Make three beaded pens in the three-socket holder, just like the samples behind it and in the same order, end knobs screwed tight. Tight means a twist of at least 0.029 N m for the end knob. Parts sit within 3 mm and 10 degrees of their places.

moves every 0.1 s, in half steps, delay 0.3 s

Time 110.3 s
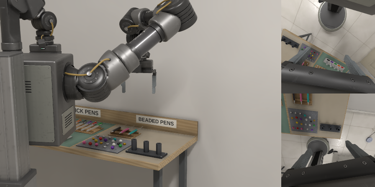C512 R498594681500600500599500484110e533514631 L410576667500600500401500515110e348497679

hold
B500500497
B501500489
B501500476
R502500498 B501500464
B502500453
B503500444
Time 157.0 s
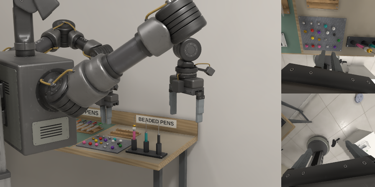C512 R535594586500600500559500419110e525514526 L460634706501600500579500439020e414539737

L434550527500488500500
L452536518500490500500
L474518510
hold
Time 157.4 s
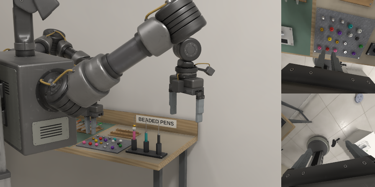C512 R535594586500600500559500419110e525514526 L443647713500600500586500449020e400550745

L500500500
hold
hold
L500514500e508502498
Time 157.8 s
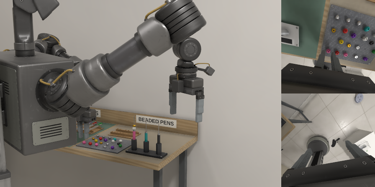C512 R535594586500600500559500419110e525514526 L436652715500600500588500453020e394554747

L502528500500498500500
L500534500
L500528500
L500518500
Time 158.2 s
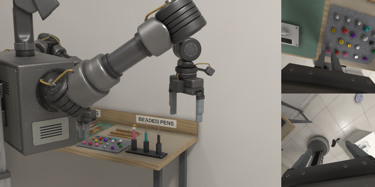C512 R535594586500600500559500419110e525514526 L436653715500600500588500453020e394554747

hold
hold
L500500500500500500492
hold
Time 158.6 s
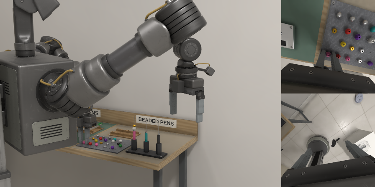C512 R535594586500600500559500419110e525514526 L436659715500600500589500454020e396558747

hold
hold
hold
hold
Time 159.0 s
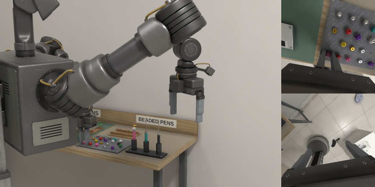C512 R535594586500600500559500419110e525514526 L436659715500600500589500454014e396558747

L500476500500500500497
L504452498
L526432490
L550428480
L574432471
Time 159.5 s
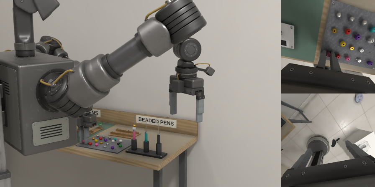C512 R535594586500600500559500419110e525514526 L437656715500600500589500454014e396557747

L588436467e574448463
L592440465e578450457
L592440463
L592442463
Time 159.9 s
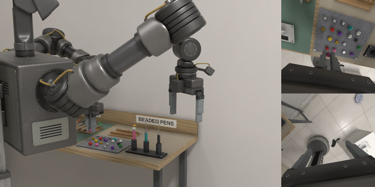C512 R535594586500600500559500419110e525514526 L447643711500600500589500454014e401548744

L592442463500502500500
L594442463
L592444461
L590446463
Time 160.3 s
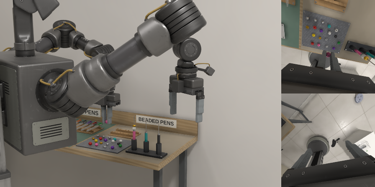C512 R535594586500600500559500419110e525514526 L468629703500600500589500453014e420537733

L584450467
L568462473e544474446
L548474480e530472454
L526484490
